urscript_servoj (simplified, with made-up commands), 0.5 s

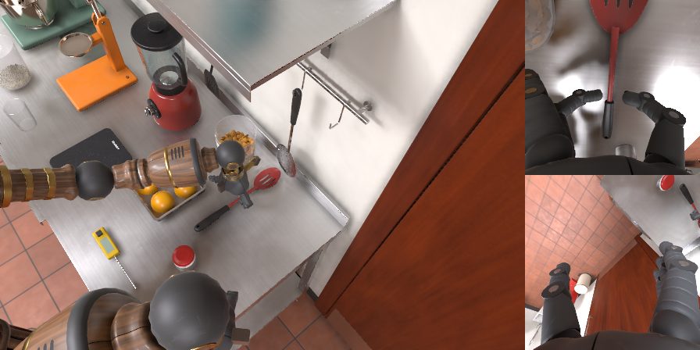R joints 109 -23 7 8 -115 -65, 666 39 502, 0 0 -100, 0 100 0, 126, tips 0 -75 145, 23 74 147, 0 74 147, -23 74 147. L joints 39 29 53 23 -93 118, 630 518 33, 5 -1 -100, 71 -71 4, 26, tips 0 23 129, 23 -101 130, 0 -21 131, -23 -103 129. Torso joints 872. Camera 733 -36 1140, -3 50 -86, 99 10 3
right: servoj([1.9023, -0.4040, 0.1309, 0.1411, -2.0040, -1.1266])
right: rq_move(0)
right: set_thumb([0.000, -0.075, 0.145])
right: set_index([0.023, 0.074, 0.147])
right: set_middle([0.000, 0.074, 0.147])
right: set_ring([-0.023, 0.074, 0.147])
left: servoj([0.6859, 0.5026, 0.9304, 0.4067, -1.6300, 2.0664])
left: rq_move(202)
left: set_thumb([0.000, 0.023, 0.129])
left: set_index([0.023, -0.101, 0.130])
left: set_middle([0.000, -0.021, 0.131])
left: set_ring([-0.023, -0.103, 0.129])
set_torso([0.872])

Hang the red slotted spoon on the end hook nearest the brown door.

right: servoj([1.9042, -0.4038, 0.1275, 0.1421, -2.0031, -1.1268])
left: servoj([0.7155, 0.4898, 0.8673, 0.3634, -1.6392, 2.0413])
left: set_index([0.023, -0.103, 0.129])
left: set_ring([-0.023, -0.102, 0.129])
